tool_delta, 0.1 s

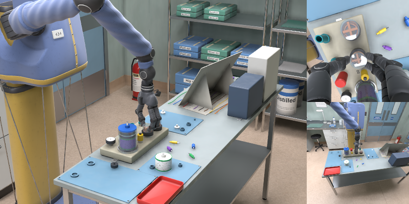R -31 993 2125, 0 100 0, 67 0 -74, 38, tips 0 -32 176, 15 29 178, -15 30 178. Base. Camera 1052, 0 38 92, 100 0 0

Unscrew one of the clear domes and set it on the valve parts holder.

R500499499500500502486t500518495i500486496m500485496 B500500500
